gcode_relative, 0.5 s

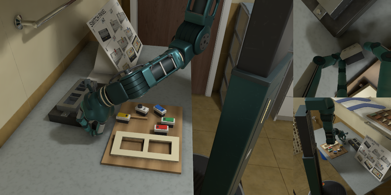R 231 416 28, 35 8 -93, -68 -66 -31, 37, tips 0 -9 153, 55 32 152, -8 4 153. Base. Camera -264 747 572, 51 -63 -59, -77 -64 2

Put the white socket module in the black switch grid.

G91 G1 X8.6 Y2.0 Z0.1 A-6.7 B27.4 C-1.8 S36.3
